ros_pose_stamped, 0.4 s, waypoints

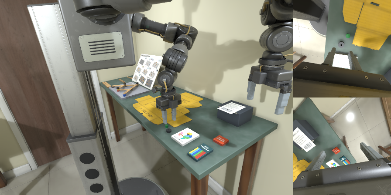R 552 -212 1000, 0 0 -100, 0 -100 0, 110. L 266 -19 872, 0 0 -100, 93 37 0, 40. Base. Camera 112 -646 1261, 8 92 -38, 99 -13 -10
right_pose: {position: {x: 0.5525, y: -0.2118, z: 0.9999}, orientation: {x: 1.000, y: 0.000, z: 0.000, w: 0.000}}
right_gripper: {position: 0.1100}
left_pose: {position: {x: 0.2661, y: -0.0193, z: 0.8719}, orientation: {x: -0.560, y: -0.828, z: 0.000, w: 0.001}}
left_gripper: {position: 0.0405}
base: {forward: 0.0000, left: 0.0000, turn_left: 0.000}

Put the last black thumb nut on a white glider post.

right_pose: {position: {x: 0.5525, y: -0.2119, z: 0.9999}, orientation: {x: 1.000, y: 0.000, z: 0.000, w: 0.000}}
left_pose: {position: {x: 0.2606, y: -0.0176, z: 0.8135}, orientation: {x: -0.561, y: -0.828, z: 0.001, w: 0.001}}
